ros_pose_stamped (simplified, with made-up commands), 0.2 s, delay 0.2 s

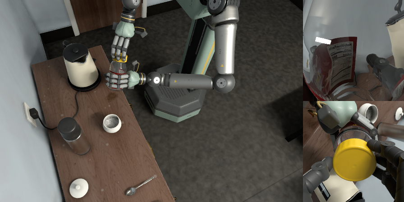R 551 210 266, 40 41 -82, 52 63 58, 59, tips 0 -37 145, 23 28 146, 0 39 147, -23 33 146. L 637 249 188, 93 -21 29, -5 -87 -49, 25, tips 0 29 143, 23 -16 144, 0 -14 145, -23 -18 144. Camera 749 860 1009, -26 -44 -86, -90 42 5
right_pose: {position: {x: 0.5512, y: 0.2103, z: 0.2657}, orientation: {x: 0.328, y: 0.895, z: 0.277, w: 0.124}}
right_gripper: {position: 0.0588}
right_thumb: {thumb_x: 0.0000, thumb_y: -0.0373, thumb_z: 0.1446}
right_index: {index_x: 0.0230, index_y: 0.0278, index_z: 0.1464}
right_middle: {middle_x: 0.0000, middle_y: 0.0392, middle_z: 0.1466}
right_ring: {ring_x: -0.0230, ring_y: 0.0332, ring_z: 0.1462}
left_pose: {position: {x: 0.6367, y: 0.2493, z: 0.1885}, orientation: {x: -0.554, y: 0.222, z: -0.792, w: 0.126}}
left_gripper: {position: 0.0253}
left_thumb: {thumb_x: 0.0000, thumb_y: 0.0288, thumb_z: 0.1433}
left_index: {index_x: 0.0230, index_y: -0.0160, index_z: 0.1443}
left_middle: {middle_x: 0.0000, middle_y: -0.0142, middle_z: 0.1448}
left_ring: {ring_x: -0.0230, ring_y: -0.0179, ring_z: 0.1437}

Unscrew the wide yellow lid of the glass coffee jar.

right_pose: {position: {x: 0.5509, y: 0.2081, z: 0.2653}, orientation: {x: 0.134, y: 0.943, z: 0.247, w: 0.180}}
right_gripper: {position: 0.0440}
right_thumb: {thumb_x: 0.0000, thumb_y: -0.0127, thumb_z: 0.1388}
right_index: {index_x: 0.0230, index_y: 0.0132, index_z: 0.1426}
right_middle: {middle_x: 0.0000, middle_y: 0.0254, middle_z: 0.1447}
right_ring: {ring_x: -0.0230, ring_y: 0.0186, ring_z: 0.1433}
left_pose: {position: {x: 0.6367, y: 0.2493, z: 0.1889}, orientation: {x: -0.557, y: 0.224, z: -0.791, w: 0.121}}
left_gripper: {position: 0.0103}
left_thumb: {thumb_x: 0.0000, thumb_y: 0.0106, thumb_z: 0.1385}
left_index: {index_x: 0.0230, index_y: -0.0112, index_z: 0.1433}
left_middle: {middle_x: 0.0000, middle_y: -0.0032, middle_z: 0.1418}
left_ring: {ring_x: -0.0230, ring_y: -0.0129, ring_z: 0.1425}
